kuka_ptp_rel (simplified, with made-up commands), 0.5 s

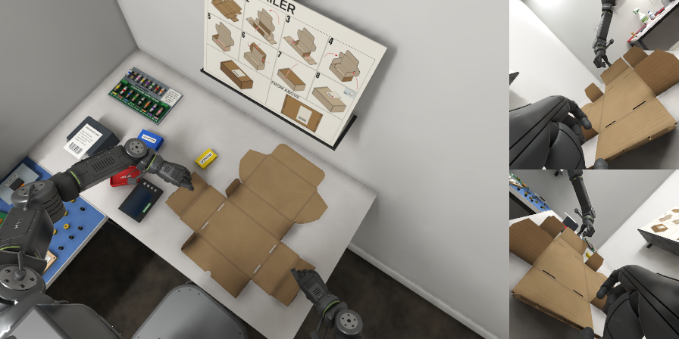R joints 33 52 -68 79 141 -40 -104, 454 -185 61, 12 39 -91, 25 88 41, 25, tips 13 14 90, 13 66 92, 5 36 62, -8 34 55, -17 33 50. L joints 25 49 -46 63 131 -62 -107, 462 274 62, 10 -40 -91, -22 89 -41, 25, tips 12 -13 90, 13 -66 92, 5 -37 62, -9 -34 56, -17 -33 50. Torso joints 833. Base. Camera 325 -120 1112, 29 23 -93, 61 -79 0

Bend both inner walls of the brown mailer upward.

R: PTP_REL {A1 -0.43, A2 -3.83, A3 0.34, A4 2.46, A5 -4.43, A6 4.24, A7 4.51}
R: GRIP(23.2)
R: SET_thumb({thumb_x 0.7, thumb_y -1.7, thumb_z 1.1})
L: PTP_REL {A1 -1.06, A2 -1.47, A3 -1.07, A4 6.21, A5 -1.55, A6 5.91, A7 3.45}
L: GRIP(22.4)
L: SET_thumb({thumb_x 1.3, thumb_y 0.6, thumb_z 0.7})
